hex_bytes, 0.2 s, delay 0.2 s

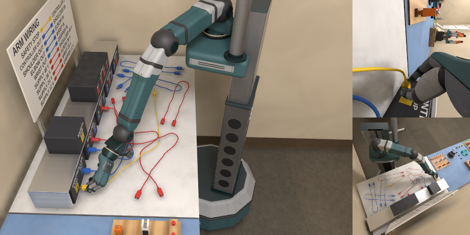R -311 975 715, -72 70 -6, 8 -1 -100, 4, tips 17 33 124, 16 58 126, 7 46 63. Base. Camera 1814, 1 66 75, 100 -1 0

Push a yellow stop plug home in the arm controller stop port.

800800800800800800FFF8058537CB80E7A97B88008008007FD800803
